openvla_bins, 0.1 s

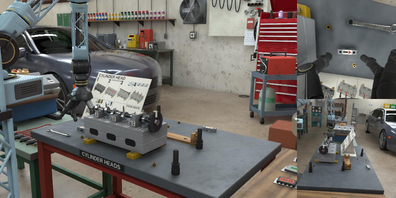R -342 106 1665, 1 98 22, -86 -11 51, 87, tips 0 -56 176, 30 125 157, 0 54 178, -30 124 157. Camera 524, 0 -98 -21

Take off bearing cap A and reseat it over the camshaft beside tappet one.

127 132 129 128 128 128 147 128 128 128 128 128 128 128 128 128 128 128 128
